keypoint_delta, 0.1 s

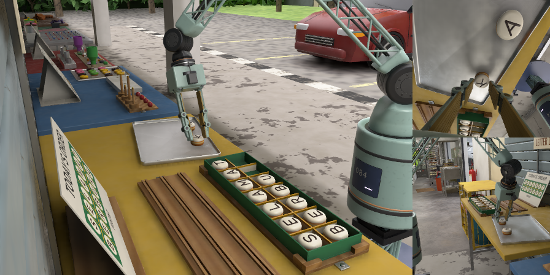R -38 490 1315, 19 91 -38, 88 1 47, 48. Camera 532, 0 36 93, 100 1 0

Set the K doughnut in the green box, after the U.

R500498500504500502496500498
